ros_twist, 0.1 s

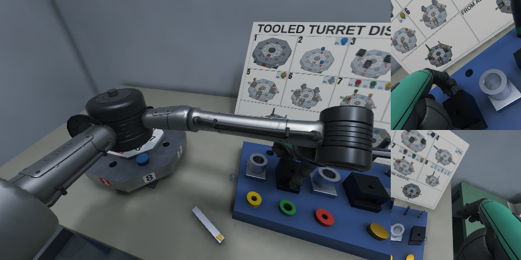R 372 -401 307, 0 1 -100, 90 -43 0, 96, tips 15 -12 123, 21 106 124, 4 106 125, -13 107 122, -28 104 102. L 447 -110 44, 1 0 -100, -100 1 -1, 63, tips 15 -8 124, 24 -86 125, 7 -86 125, -10 -40 66, -21 -39 59. Base. Head 17 32. Camera 154 26 382, 72 25 -65, 29 -96 -5

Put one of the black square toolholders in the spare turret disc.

right_twist: {linear: {x: 0.000, y: 0.000, z: 0.000}, angular: {x: 0.00, y: 0.00, z: 0.00}}
right_gripper: {position: 0.096}
right_thumb: {thumb_x: 0.000, thumb_y: 0.000, thumb_z: 0.000}
right_index: {index_x: 0.000, index_y: 0.000, index_z: 0.000}
right_middle: {middle_x: 0.000, middle_y: 0.000, middle_z: 0.000}
right_ring: {ring_x: 0.000, ring_y: 0.000, ring_z: 0.000}
right_little: {little_x: 0.000, little_y: 0.000, little_z: 0.000}
left_twist: {linear: {x: 0.000, y: 0.000, z: 0.000}, angular: {x: 0.00, y: 0.00, z: 0.00}}
left_gripper: {position: 0.053}
left_thumb: {thumb_x: 0.000, thumb_y: -0.031, thumb_z: 0.000}
left_index: {index_x: 0.000, index_y: 0.026, index_z: 0.000}
left_middle: {middle_x: 0.000, middle_y: 0.025, middle_z: 0.000}
left_ring: {ring_x: 0.000, ring_y: 0.000, ring_z: 0.000}
left_little: {little_x: 0.000, little_y: 0.000, little_z: 0.000}
cmd_vel: {linear: {x: 0.000, y: 0.000}, angular: {z: 0.00}}
head: {pan: 0.00, tilt: 0.00}
